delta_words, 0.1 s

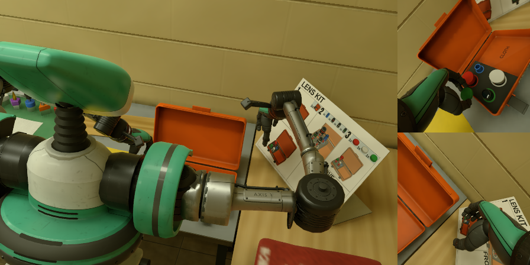R 241 762 1007, 0 100 0, -5 0 100, 60, tips 15 9 125, 21 84 125, 4 84 125, -12 85 122, -27 87 109. L -137 848 960, -1 100 -1, -63 -1 -78, 27, tips 16 -26 124, 23 -69 125, 5 -68 125, -10 -42 56, -22 -42 51. Base. Camera 950, 3 60 80, 100 -5 0

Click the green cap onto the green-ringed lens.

R down 1 open 1t500500500i500500500m500500500r500500500l499500499 L right 19 down 15 near 29 tipaway 0 close 15t503472490i498514496m500515494r500500500l500500500 B500500500
